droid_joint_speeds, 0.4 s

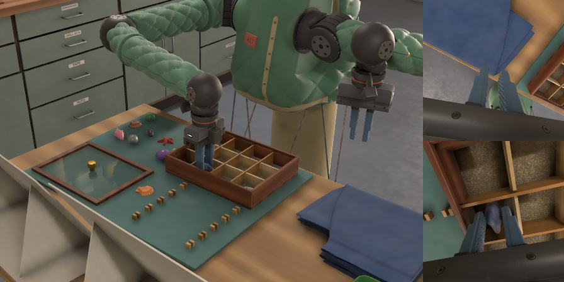R joints 94 -3 -91 80 -86 89 -14, 713 318 54, 0 -1 -100, -99 -11 0, 25. L joints -13 93 33 105 99 -108 -140, 582 680 231, 0 0 -100, 38 -92 0, 16. Torso joints 468. Base. Camera 1597 1264 822, -61 -63 -48, -72 69 0

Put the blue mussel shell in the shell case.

[-0.04, 0.00, -0.04, 0.00, -0.04, -0.04, 0.00, 0.81, 0.00, 0.00, 0.00, 0.00, 0.00, 0.00, 0.00, 0.85, 0.000, 0.000, 0.000, 0.000]
